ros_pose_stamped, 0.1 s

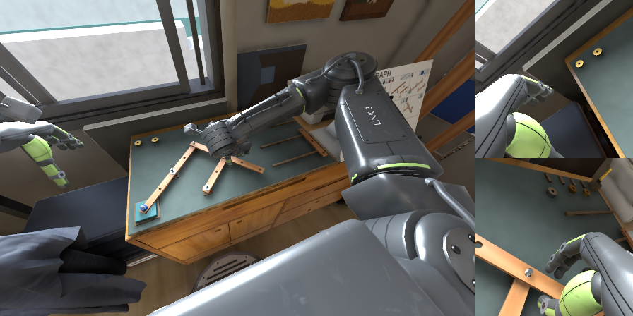R 436 -145 46, 4 3 -100, 67 -74 0, 30, tips 15 24 124, 23 69 125, 6 69 125, -9 40 62, -22 39 58. L 440 251 206, 0 0 -100, -100 0 0, 96, tips 15 12 123, 21 -106 124, 4 -106 125, -13 -107 122, -28 -104 102. Base. Head -21 51. Camera 93 -27 494, 58 -23 -78, -36 -93 0
right_pose: {position: {x: 0.4362, y: -0.1450, z: 0.0464}, orientation: {x: -0.934, y: -0.358, z: -0.023, w: 0.007}}
right_gripper: {position: 0.0299}
right_thumb: {thumb_x: 0.0148, thumb_y: 0.0241, thumb_z: 0.1243}
right_index: {index_x: 0.0233, index_y: 0.0689, index_z: 0.1253}
right_middle: {middle_x: 0.0063, middle_y: 0.0692, middle_z: 0.1253}
right_ring: {ring_x: -0.0095, ring_y: 0.0403, ring_z: 0.0624}
right_little: {little_x: -0.0215, little_y: 0.0388, little_z: 0.0579}
left_pose: {position: {x: 0.4400, y: 0.2513, z: 0.2061}, orientation: {x: 0.707, y: -0.708, z: 0.000, w: 0.002}}
left_gripper: {position: 0.0960}
left_thumb: {thumb_x: 0.0150, thumb_y: 0.0120, thumb_z: 0.1231}
left_index: {index_x: 0.0211, index_y: -0.1056, index_z: 0.1242}
left_middle: {middle_x: 0.0040, middle_y: -0.1062, middle_z: 0.1253}
left_ring: {ring_x: -0.0126, ring_y: -0.1069, ring_z: 0.1215}
left_little: {little_x: -0.0281, little_y: -0.1044, little_z: 0.1022}
base: {forward: 0.0000, left: 0.0000, turn_left: 0.000}
head: {pan: -0.372, tilt: 0.890}

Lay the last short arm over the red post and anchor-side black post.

right_pose: {position: {x: 0.4363, y: -0.1450, z: 0.0463}, orientation: {x: -0.934, y: -0.358, z: -0.023, w: 0.007}}
right_gripper: {position: 0.0301}
right_thumb: {thumb_x: 0.0148, thumb_y: 0.0238, thumb_z: 0.1242}
right_index: {index_x: 0.0233, index_y: 0.0689, index_z: 0.1252}
right_middle: {middle_x: 0.0063, middle_y: 0.0699, middle_z: 0.1253}
right_ring: {ring_x: -0.0095, ring_y: 0.0403, ring_z: 0.0647}
right_little: {little_x: -0.0214, little_y: 0.0393, little_z: 0.0588}
left_pose: {position: {x: 0.4399, y: 0.2512, z: 0.2062}, orientation: {x: 0.707, y: -0.708, z: 0.000, w: 0.001}}
head: {pan: -0.370, tilt: 0.891}
